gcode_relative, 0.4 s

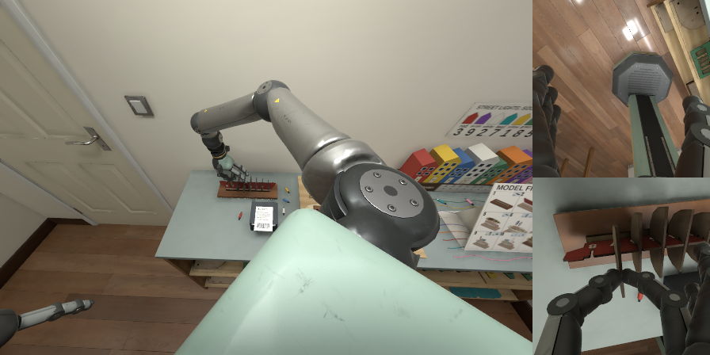R 586 -384 124, -12 -8 -99, -79 -59 15, 0, tips 0 -8 144, 23 78 145, 0 6 146, -23 77 145. L 432 223 303, 0 0 -100, 0 -100 0, 126, tips 0 76 145, 23 -74 147, 0 -74 147, -23 -74 147. Base. Head -51 49. Camera 105 -61 766, 41 -51 -75, -78 -63 0

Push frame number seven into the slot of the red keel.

T1 G91 G1 X0.6 Y0.2 Z-32.8
T1 M100 (thumb) 0.0 -5.3 3.6
T1 M100 (middle) 0.0 6.8 6.9
